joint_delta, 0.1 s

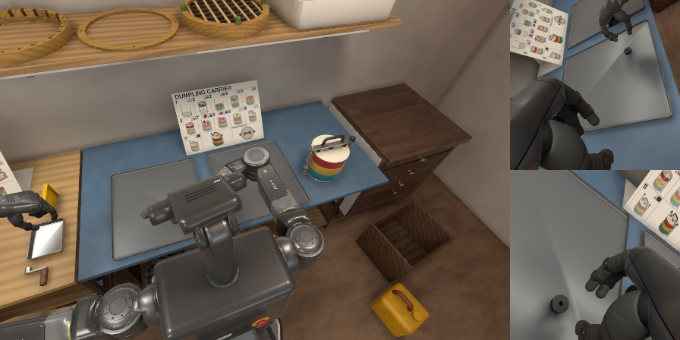R joints 89 3 -95 111 51 -102 114, 386 74 81, 0 0 -100, 99 -15 0, 35, tips 16 22 125, 23 72 126, 6 71 125, -10 40 66, -22 39 59. L joints 92 85 -62 90 123 -98 -55, 369 446 271, 0 0 -100, -34 94 0, 18, tips 15 -23 124, 15 -70 125, 6 -44 74, -10 -40 66, -22 -40 59. Torso joints 267. Base. Camera -168 30 985, 57 -26 -78, -36 -93 5

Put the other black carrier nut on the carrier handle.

R496496495491494505499501t500500500i500501500m500501500r500500500l500500500 L500500500500500500500499t500501501i500500500m500501499r500500500l500500499 B500500500
